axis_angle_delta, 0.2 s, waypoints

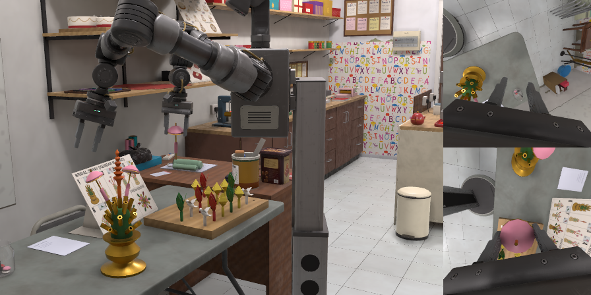R 382 -175 451, 9 3 -100, 99 -4 9, 62. L 535 344 496, 28 16 -95, 81 50 32, 41. Base. Camera -35 1760 769, 12 -97 -19, -99 -12 -2

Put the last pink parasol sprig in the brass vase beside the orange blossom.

right position: 0.0 0.1 0.0; rotation: 0.09 0.99 0.14 0.2; gripper: 5.3
left position: 0.0 0.0 0.0; gripper: 4.2
base: 0.0 0.0 7.4
